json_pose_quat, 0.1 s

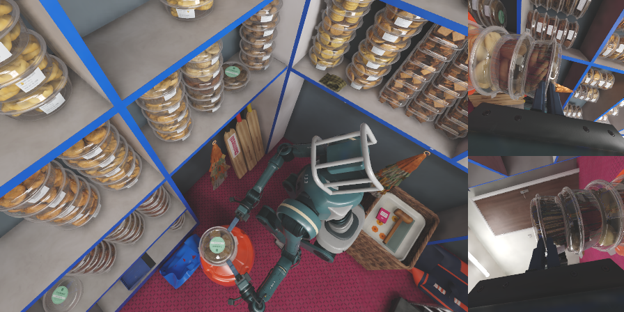R 260 401 696, -10 99 -1, 0 -1 -100, 6. L 161 516 696, 97 -24 -1, 1 1 100, 6. Camera 119 539 1876, 30 -35 -89, -75 -66 0
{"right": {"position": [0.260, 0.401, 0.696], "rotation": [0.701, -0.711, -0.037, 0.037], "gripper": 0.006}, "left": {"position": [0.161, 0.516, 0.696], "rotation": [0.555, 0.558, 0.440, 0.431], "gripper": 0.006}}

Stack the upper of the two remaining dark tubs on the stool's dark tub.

{"right": {"position": [0.262, 0.401, 0.695], "rotation": [0.700, -0.712, -0.041, 0.032], "gripper": 0.024}, "left": {"position": [0.162, 0.515, 0.695], "gripper": 0.024}}
